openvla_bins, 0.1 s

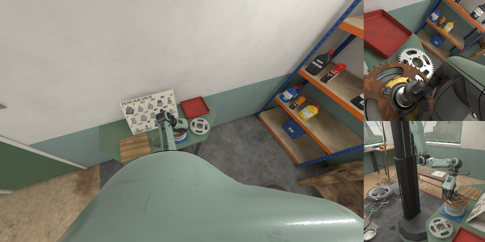R -15 66 963, -8 56 82, 94 -22 25, 0, tips 22 41 129, 24 68 131, 8 52 85, -13 48 76. Base. Head -14 58. Camera 993, 0 -53 -84

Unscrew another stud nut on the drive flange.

128 128 128 128 112 103 0 128 129 127 128 128 128 128 128 127 128 128 127 128 128 128 128 128
